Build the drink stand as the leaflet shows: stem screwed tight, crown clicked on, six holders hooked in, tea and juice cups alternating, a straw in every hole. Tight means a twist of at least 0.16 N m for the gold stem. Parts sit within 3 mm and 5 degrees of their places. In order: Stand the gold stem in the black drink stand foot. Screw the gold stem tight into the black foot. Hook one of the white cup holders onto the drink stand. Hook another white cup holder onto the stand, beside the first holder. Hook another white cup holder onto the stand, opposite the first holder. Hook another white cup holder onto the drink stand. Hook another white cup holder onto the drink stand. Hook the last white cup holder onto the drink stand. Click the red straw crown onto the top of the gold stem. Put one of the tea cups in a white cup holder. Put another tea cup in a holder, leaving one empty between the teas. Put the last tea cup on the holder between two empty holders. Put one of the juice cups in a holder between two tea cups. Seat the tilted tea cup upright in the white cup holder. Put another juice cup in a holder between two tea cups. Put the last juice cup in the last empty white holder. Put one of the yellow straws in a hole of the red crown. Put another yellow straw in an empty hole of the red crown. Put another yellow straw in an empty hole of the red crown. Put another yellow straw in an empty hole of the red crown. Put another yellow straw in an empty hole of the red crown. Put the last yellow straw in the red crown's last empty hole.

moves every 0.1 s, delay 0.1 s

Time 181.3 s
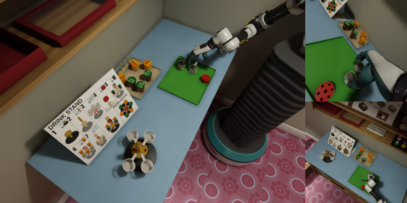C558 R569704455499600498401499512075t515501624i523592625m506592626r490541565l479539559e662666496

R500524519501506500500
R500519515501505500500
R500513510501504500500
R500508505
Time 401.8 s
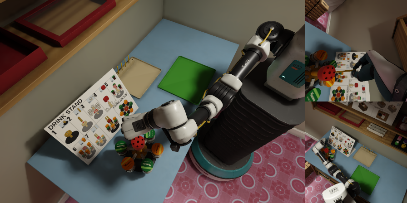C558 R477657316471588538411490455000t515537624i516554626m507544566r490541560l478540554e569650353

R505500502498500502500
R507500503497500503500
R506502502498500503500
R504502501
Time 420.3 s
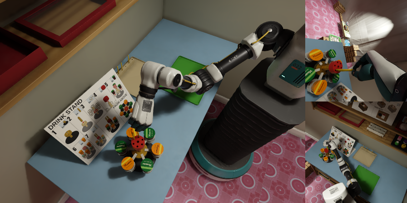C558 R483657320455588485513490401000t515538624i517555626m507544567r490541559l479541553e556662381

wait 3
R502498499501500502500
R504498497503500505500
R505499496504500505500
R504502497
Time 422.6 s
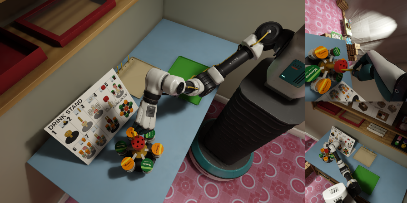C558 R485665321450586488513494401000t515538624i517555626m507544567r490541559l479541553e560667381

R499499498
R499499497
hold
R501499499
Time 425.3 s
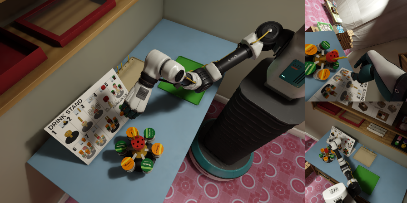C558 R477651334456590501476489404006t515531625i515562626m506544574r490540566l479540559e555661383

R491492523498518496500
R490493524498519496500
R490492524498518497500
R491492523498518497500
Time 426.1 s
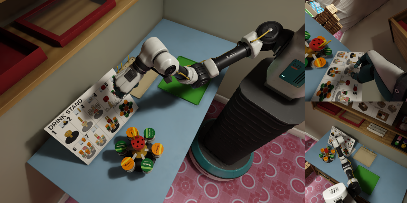C558 R469646353470594515431489428006t515531625i515562626m506544574r490540566l479539560e551657386

R492493523497517498500
R493494520498515498500
R494493516498512499500
R497495508499507499500
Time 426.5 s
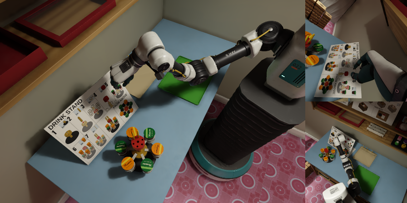C558 R465644362477596518416490447006t515531625i515562626m506544574r490540566l479539560e549654388

R500497503
hold
hold
hold
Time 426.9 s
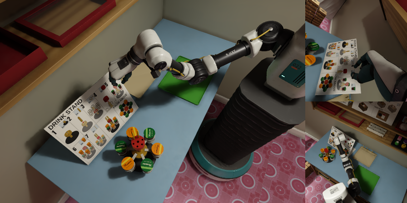C558 R464644365479596518413490452006t515531625i515562626m506544574r490540566l479539560e549653388

hold
R502503500e499506502
R501512500e498515501
R501522499e497525501
R501527499e497529502
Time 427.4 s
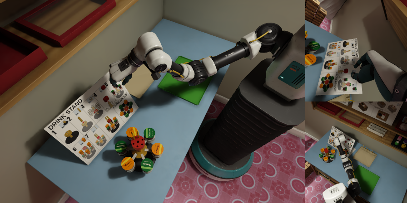C558 R464648364479596518413490452006t515531625i515562626m506544574r490540566l479539560e549655388

R501528500e498530504
R502524501e497527503
R502520501e496525502
R503515500e495523500
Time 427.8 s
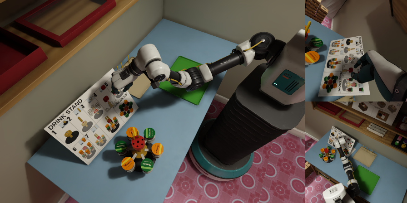C558 R464659364479596519413490452006t515531625i515562626m506544574r490540566l479539560e548667389

R502509500e494518499
R502502500
hold
hold
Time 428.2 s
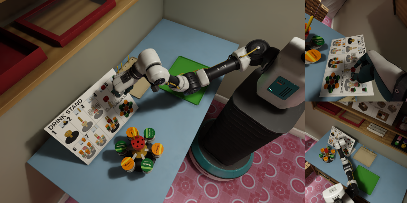C558 R464663364479596518413490452006t515531625i515562626m506544574r490540566l479539560e546675388

hold
R502500500
hold
R502499506499503500500
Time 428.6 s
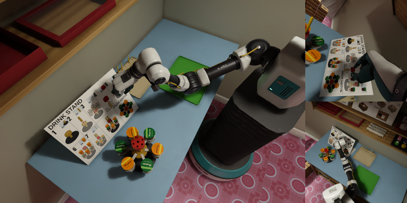C558 R464663365479596518413490452006t515531625i515562626m506544574r490540566l479539560e546674388

R502498516499506500500
R503497527498511500500
R503496536498514499500
R504496542497517499500
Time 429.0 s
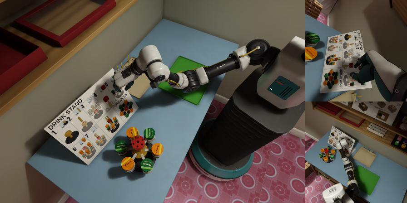C558 R464663372481596518408489462006t515531625i515562626m506544574r490540566l479539560e546675392

R504496545497518499500
R504496547497519499500
R503496547497520499500
R503497548497520500500
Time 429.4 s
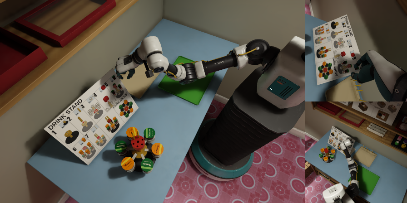C558 R465662390487597518401490486006t515531625i515562626m506544574r490540566l479539560e544675405

R503499547497519500500
R503501548497519500500
R501504548497520500500
R500508548497519501500
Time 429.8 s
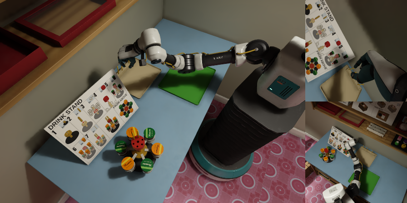C558 R466662409492598516401490514006t515531625i515562626m506544574r490540566l479539560e545674421

R499512547497519501500
R498516547497519501500
R496521547497520501500
R494526546498519502500
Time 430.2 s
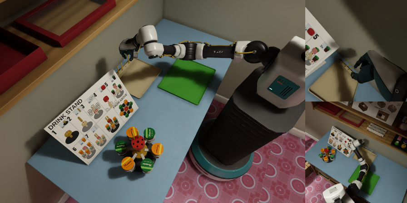C558 R465669428495599514409490540006t515531625i515562626m506544574r490540566l479539560e549669440

R493529545498519502500
R493531545497518502500
R492532544497518502500
R492533545498518503500
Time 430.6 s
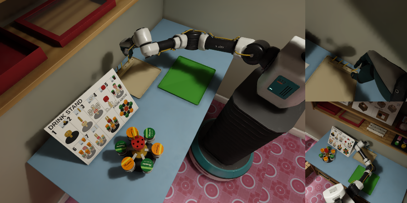C558 R461681446497599511422490562006t515531625i515562626m506544574r490540566l479539560e555661455

R492535543498519503500
R493532542498518503500
R494531539498517502500
R495527534499514502500
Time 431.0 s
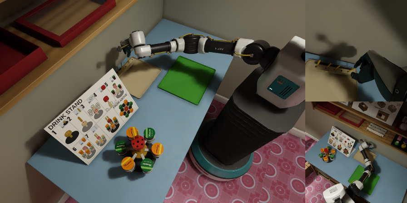C558 R457695464496600509441491580006t515531625i515562626m506544574r490540566l479539560e555666452

R497522526500511502500
R498514518501508501500
R500509511500505501500
R501504504500503501500
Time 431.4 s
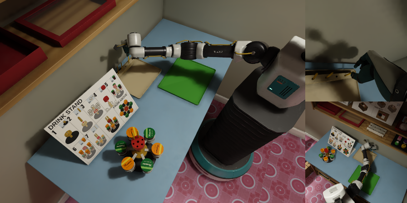C558 R455703474496600508453491588006t515531625i515562626m506544574r490540566l479539560e551670443

hold
hold
hold
hold
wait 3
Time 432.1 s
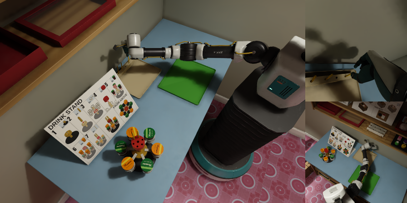C558 R455704475495600509455490589006t515531625i515562626m506544574r490540566l479539560e550670441

hold
R504498499
hold
R504497500
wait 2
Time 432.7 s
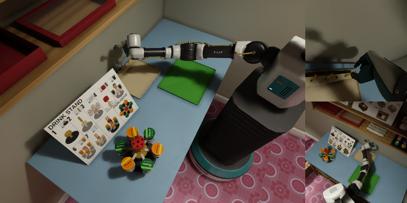C558 R455704475495600508455490589006t515531625i515562626m506544574r490540566l479539560e550671442

hold
R506502502
R509507505501499499500
R509510505
R506509503
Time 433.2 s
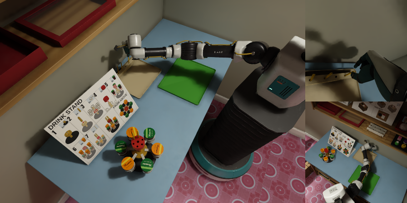C558 R456706476496599509455490589006t515531625i515562626m506544574r490540566l479539560e552671444

R504507501
R503504500
R503502499
hold
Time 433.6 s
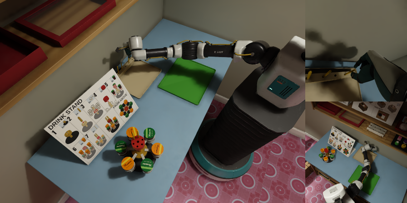C558 R457710477496599509454490588006t515531625i515562626m506544574r490540566l479539560e553672446

hold
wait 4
R502497500t500506500i501494500
R502497499
R502498499t500506500i501493500
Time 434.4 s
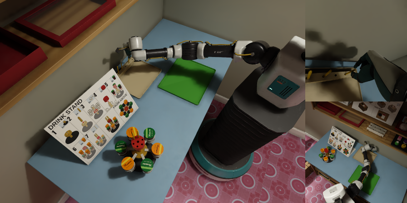C558 R457710477496599509454490588002t515534625i516559626m506544574r490540566l479539560e553672445

R502498499t500505500i501493500
Rt500505500
Rt500503498i501495498l500500499
Rt501506497i501493497m500500498r500500497l501500498
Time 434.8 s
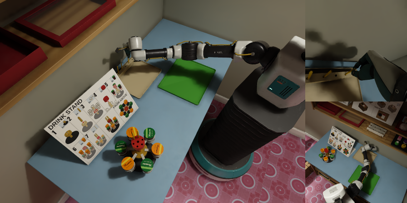C558 R457710476496599509454490588000t515538625i516555626m506544574r490540566l479539560e553672445

Rm500500497l501500497
Rt501508498i501493498m500500497r500500497
R503495500t500505499m500500497r500500497l500500497
R503490500t500505499m500500497
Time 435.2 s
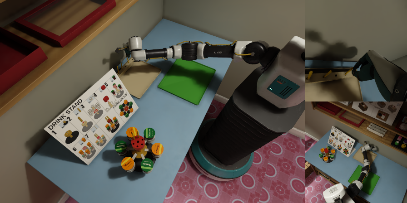C558 R457710476496599509454490588000t516540624i517552625m506544571r490540563l479539557e553672445

R503482500m500500497r500501498l500501498
R504476500m500500497r500501498
R504472500l500501499
R504470498r500501499l500501499
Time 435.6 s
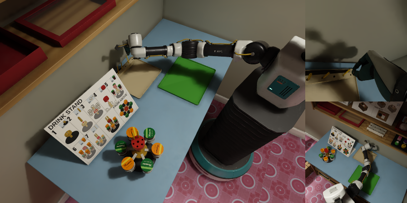C558 R457703476496599509454490588000t515540624i517551625m507544567r490541560l479540554e553670446

R506471487500498500500t500504499i500496499
R509475471500496501500m500500501l501500500
R514480457500494500500r500500501
R516482449499494500500l500499501
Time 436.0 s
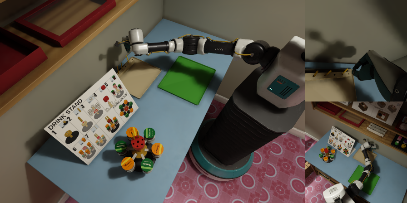C558 R459694469495599510451489587000t515540624i517552626m507544567r490542559l479541554e553666450

R516482447499493500500m500500501
R515483447499493500500
R514483447500493499500
R513483446499493499500
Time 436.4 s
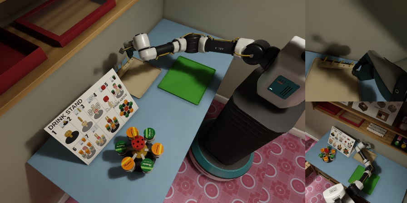C558 R464687449494599509443489582000t515540624i517551626m507544568r490542560l478540555e555665453

R512483445499493499500t500504499
R511483446500493500500
R509483446500493500500i501497499
R508483446500493500500
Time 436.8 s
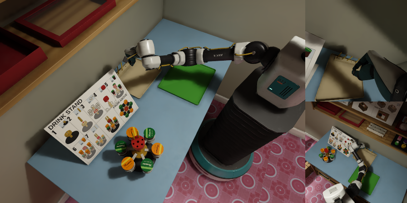C558 R468681427493599508436490576000t515540624i517551626m507544568r490542560l478540555e551676437

R506483446500493500500
R504483446500493500500
R502483447500493500500
R501483446500493500500
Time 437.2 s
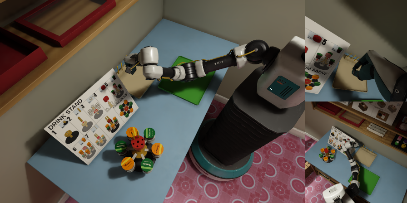C558 R470675406493599507429490569000t515540624i517552626m507544568r490542560l478540555e547681413

R501483446500493500500
R500482446500493500500
R500483448500494500500
R500484451500494500500
